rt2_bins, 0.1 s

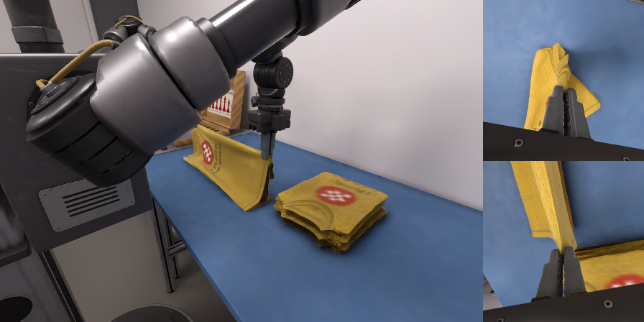R 454 -155 146, -7 1 -100, 100 -5 -7, 5. L 483 281 146, -7 1 -100, 100 -6 -7, 4. Base. Camera 32 -565 382, 58 71 -40, 77 -64 -2

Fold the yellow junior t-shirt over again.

0 132 127 124 130 129 128 239 131 128 125 128 131 128 242 128 128 128
